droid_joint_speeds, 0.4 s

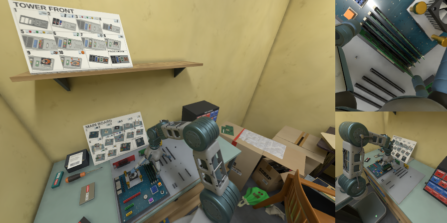R joints 74 -86 20 107 -12 51 22, 467 -27 89, 0 14 -99, 100 1 0, 130, tips 0 -75 158, 126 0 136, 0 74 158, -126 0 136. Torso joints 590. Base. Camera 18 118 739, 76 -44 -48, -50 -87 0

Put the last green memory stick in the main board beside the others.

[0.00, -0.01, 0.01, 0.03, 0.01, -0.04, 0.00, 0.28, 0.000, 0.000, 0.000, 0.000, 0.000, 0.000, 0.000, 0.000, 0.000, 0.000, 0.000, 0.000, 0.000, 0.000, 0.000, 0.000]
